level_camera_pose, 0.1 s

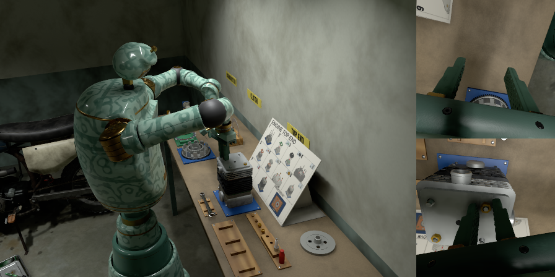R 20 769 1368, 0 100 0, -56 0 83, 20. L -7 770 1581, 7 98 -20, -97 1 -26, 56. Base. Camera 976, -3 45 89, 100 6 0
R505692592500600500444500583020 L498692645507598480403501474056 B500500500

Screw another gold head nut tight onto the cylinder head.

R505692592500600500473500596000
